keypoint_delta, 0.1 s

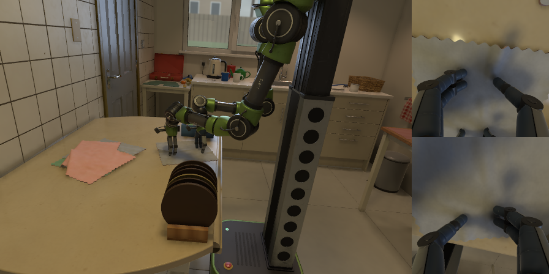R 8 548 1240, -1 100 1, -33 -1 94, 45, tips 0 -32 146, 12 31 147, -12 30 147. L -145 548 1191, 0 100 -1, -32 1 95, 45, tips 0 31 145, 12 -32 147, -12 -31 146. Base. Camera 1342, 2 36 93, 100 -6 0

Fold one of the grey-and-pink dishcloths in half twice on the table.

R500502500497499510504499492t500505500i500494500m500494500 L500502500503500491498499507t500495500i500505500m500504500
